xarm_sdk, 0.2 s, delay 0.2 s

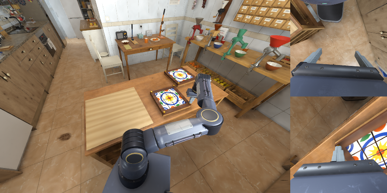R -276 -643 66, 0 0 -100, 100 4 0, 0. L 404 184 323, 0 0 -100, 0 100 0, 110. Base. Head -79 47. Camera -15 -78 666, 13 -67 -73, -98 -20 0
right.set_servo_cartesian([-276.4, -643.5, 66.2, -179.9, -0.1, 92.4])
right.set_gripper_position(0)
left.set_servo_cartesian([404.2, 184.4, 322.9, -180.0, -0.1, -180.0])
left.set_gripper_position(850)
base.move(0.0, 0.0, 0.0)
head.move(-78.7, 47.0)

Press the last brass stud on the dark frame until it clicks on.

right.set_servo_cartesian([-276.5, -643.7, 69.7, -180.1, -0.1, 92.7])
right.set_gripper_position(184)
left.set_servo_cartesian([403.9, 183.2, 324.0, -180.0, -0.1, -180.0])
base.move(-0.1, -0.1, 0.0)
